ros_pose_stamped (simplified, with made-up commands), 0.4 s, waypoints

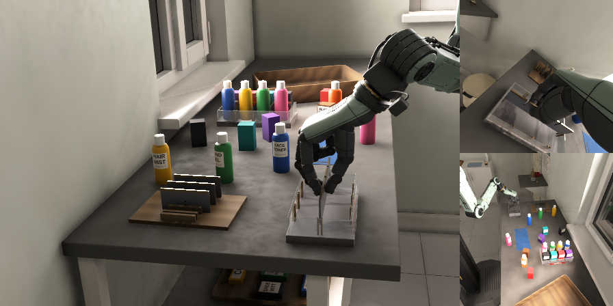R 413 364 80, 5 -2 -100, 100 -7 5, 0, tips 19 47 148, 31 65 150, 8 65 149, -13 52 67. Base. Camera 393 1310 482, 18 -92 -34, -98 -17 -6
pose: {position: {x: 0.4132, y: 0.3640, z: 0.0797}, orientation: {x: 0.733, y: 0.680, z: 0.013, w: 0.024}}
gripper: {position: 0.0000}
thumb: {thumb_x: 0.0194, thumb_y: 0.0471, thumb_z: 0.1481}
index: {index_x: 0.0308, index_y: 0.0647, index_z: 0.1500}
middle: {middle_x: 0.0084, middle_y: 0.0651, middle_z: 0.1493}
ring: {ring_x: -0.0135, ring_y: 0.0520, ring_z: 0.0672}
base: {forward: 0.0000, left: 0.0000, turn_left: 0.000}

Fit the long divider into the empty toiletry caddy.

pose: {position: {x: 0.4136, y: 0.3636, z: 0.0693}, orientation: {x: 0.733, y: 0.680, z: 0.018, w: 0.021}}
thumb: {thumb_x: 0.0208, thumb_y: 0.0545, thumb_z: 0.1463}
index: {index_x: 0.0301, index_y: 0.0610, index_z: 0.1483}
middle: {middle_x: 0.0076, middle_y: 0.0613, middle_z: 0.1477}
ring: {ring_x: -0.0134, ring_y: 0.0521, ring_z: 0.0672}
